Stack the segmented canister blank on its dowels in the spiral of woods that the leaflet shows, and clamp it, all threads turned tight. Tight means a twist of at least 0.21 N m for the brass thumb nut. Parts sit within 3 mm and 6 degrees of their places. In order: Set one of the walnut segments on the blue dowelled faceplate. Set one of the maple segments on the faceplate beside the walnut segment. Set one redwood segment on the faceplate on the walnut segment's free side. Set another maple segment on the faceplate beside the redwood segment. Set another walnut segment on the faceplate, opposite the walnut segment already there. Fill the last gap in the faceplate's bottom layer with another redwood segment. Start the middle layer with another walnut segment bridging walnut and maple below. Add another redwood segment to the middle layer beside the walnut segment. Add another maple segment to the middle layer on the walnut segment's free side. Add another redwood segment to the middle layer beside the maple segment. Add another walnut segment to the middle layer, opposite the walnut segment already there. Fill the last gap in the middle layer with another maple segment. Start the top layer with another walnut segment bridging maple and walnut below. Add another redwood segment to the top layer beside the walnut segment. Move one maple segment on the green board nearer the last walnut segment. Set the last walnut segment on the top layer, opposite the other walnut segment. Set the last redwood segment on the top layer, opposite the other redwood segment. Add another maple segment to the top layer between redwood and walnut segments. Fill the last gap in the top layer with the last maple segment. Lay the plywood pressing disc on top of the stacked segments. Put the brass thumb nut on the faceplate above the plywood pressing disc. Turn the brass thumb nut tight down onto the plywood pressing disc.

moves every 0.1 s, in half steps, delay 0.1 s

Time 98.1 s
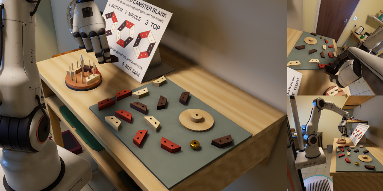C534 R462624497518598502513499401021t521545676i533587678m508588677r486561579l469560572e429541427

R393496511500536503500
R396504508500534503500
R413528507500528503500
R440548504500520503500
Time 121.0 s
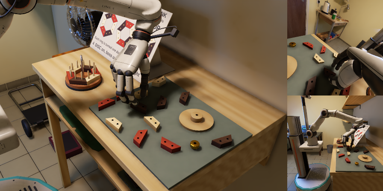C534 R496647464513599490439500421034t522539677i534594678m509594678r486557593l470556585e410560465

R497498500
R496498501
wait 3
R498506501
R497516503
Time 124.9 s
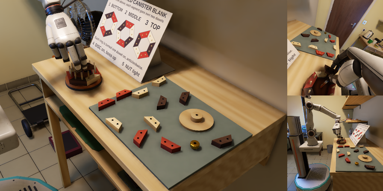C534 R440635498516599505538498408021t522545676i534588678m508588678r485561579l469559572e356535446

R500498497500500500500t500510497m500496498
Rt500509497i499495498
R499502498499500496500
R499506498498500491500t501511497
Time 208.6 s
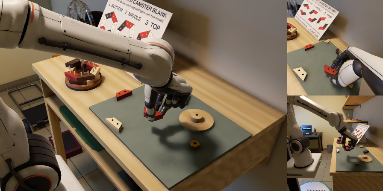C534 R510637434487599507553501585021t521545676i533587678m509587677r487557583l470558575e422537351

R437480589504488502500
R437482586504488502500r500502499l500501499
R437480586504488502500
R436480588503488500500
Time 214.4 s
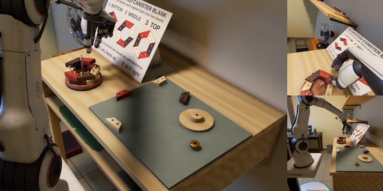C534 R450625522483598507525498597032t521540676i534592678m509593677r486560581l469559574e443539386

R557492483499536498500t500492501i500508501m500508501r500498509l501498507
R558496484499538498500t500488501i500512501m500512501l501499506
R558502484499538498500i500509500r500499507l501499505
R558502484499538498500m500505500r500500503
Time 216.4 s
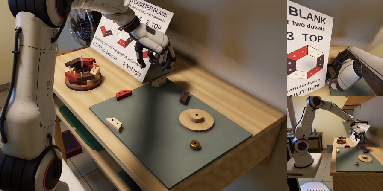C534 R512639507501598517600500491057t521527677i534605678m509606678r486557594l470556584e450544398

R533536490500524500500
R520536493500514500500
R509522495499506498500
hold
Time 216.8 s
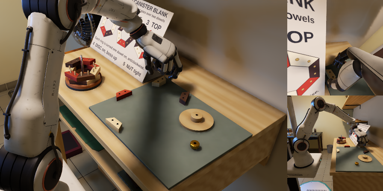C534 R519647506504599516597500475057t521527677i534605678m509606678r486557594l470556584e454548406

hold
R500498497
R500500497
R495506494
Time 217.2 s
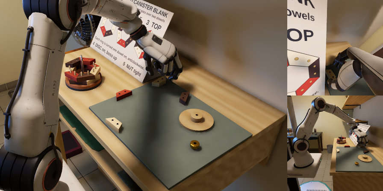C534 R519647506504599516597500476057t521527677i534605678m509606678r486557594l470556584e454548406

R491512492
R493520495
R497524497
R499522498
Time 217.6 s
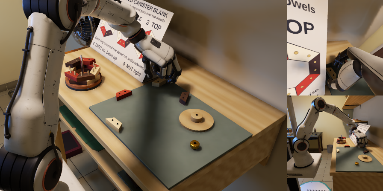C534 R518651505504599516597500475057t521527677i534605678m509606678r486557594l470556584e454549407

R499514498
R499506496
hold
R500498497
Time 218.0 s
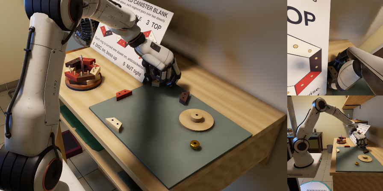C534 R517653505504599516597500476057t521527677i534605678m509606678r486557594l470556584e454549408

Rt500504500i500498500m500497500
Rt500510500i500492500m500491500
Rt500513500i500488500m500488500
Rt500512500i500488500m500487500
Rt500507500i500492500m500493500
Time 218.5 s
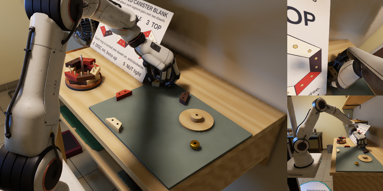C534 R518653505504599516597500476040t521536677i534598678m509598678r486557594l470556584e454549408

Rt500505499i500497500m500497499r500501499l500500499
Rt501511497i499495499m500495498r500500496l500500496
Rt501515496i499493498m500492498r500500496l501501496
Ri499493498m500493498r500500496l501501496
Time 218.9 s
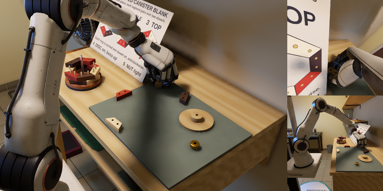C534 R517653505504599516597500476023t522545676i534590678m509590677r486557592l469556583e454549408

Ri499493498r500500496l501501496
Rt501513496i499493498m499493497r500501496
Rr500501496l500501497
Rr500501496l500501497
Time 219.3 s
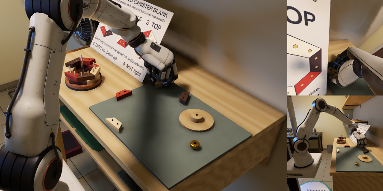C534 R517653505504599516597500476021t522546676i533589678m509588677r486557587l470557578e454549408

R500492497
R500470497m500494498r500501496l500501497
R502448490
R512442468
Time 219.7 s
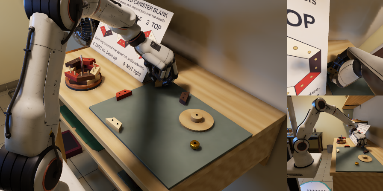C534 R518650505504599516597500476021t522546676i533589678m509588677r486558581l469559574e453548405

R522454443r499502499l500501499
R527492437
R522526443
R512544465t500512497r500502499
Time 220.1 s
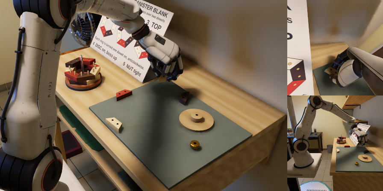C534 R521643496504599516597500476021t522546676i533589678m509588677r486560580l469560572e453544398

R504540486500500500500
R502524496
R500506497
hold
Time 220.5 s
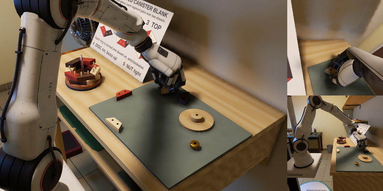C534 R523651491504599516597500476021t521546676i533589678m509588677r486561579l469560572e454544397

hold
hold
R499500498
R499504498
R502506499
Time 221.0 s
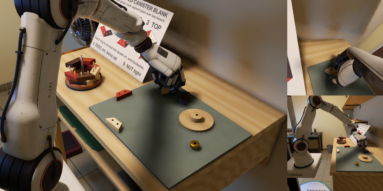C534 R523652491504599516597500476021t521546676i533589678m509588677r486561579l469560572e454544398

R500504497
R500504497
R500504497
R500502497
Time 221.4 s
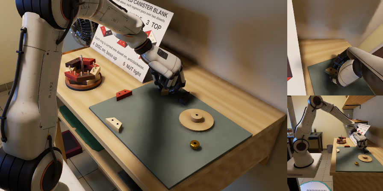C534 R523653491504599516597500476021t521546676i533589678m509588677r486561579l469560572e454544398

hold
hold
Rt501506498i500497499m500496498
R500496497t500499500i500499500m500499500
Ri500501500m500501500
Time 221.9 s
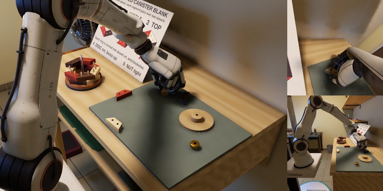C534 R523654491504599516597500476022t521545676i534589678m509588677r486561579l469560572e454544398

R500490497t500499500i500502500m500502500
R502468496t500499500i500503500m500503500
R508444491t500498500i500503500m500503500
R528442468500504500500t500496500m500503500r500499502l500499502
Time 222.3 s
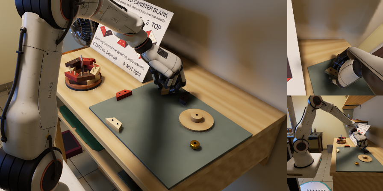C534 R523649491504599516597500476027t521543676i534592678m509591678r486561579l469560572e453543396

R551456445500508500500r500496505l501497504
R560480438500510500500t500497500i500501500m500502500r500497509l501497508
R557498440500510500500r500498508l501499504
R539520456r500499504l500500502
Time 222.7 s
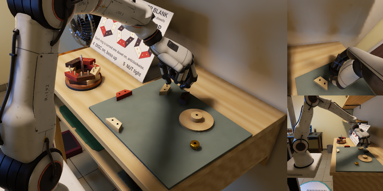C534 R533642482505599516596500471033t521540676i534593678m509594678r486558585l469557577e454541390

R522528473499504498500r500500503l500500502
R509520486r500500503
Rr500500503l501500502
R499498498r500500503l501500502
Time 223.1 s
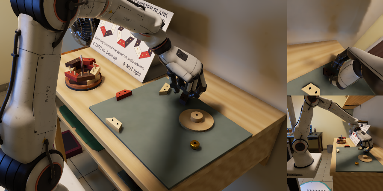C534 R539646475505599516595500468034t521539676i534594678m509595678r486557591l469557581e456541389

Rl501500502
Rl500500502
Rl500499502
R499502498
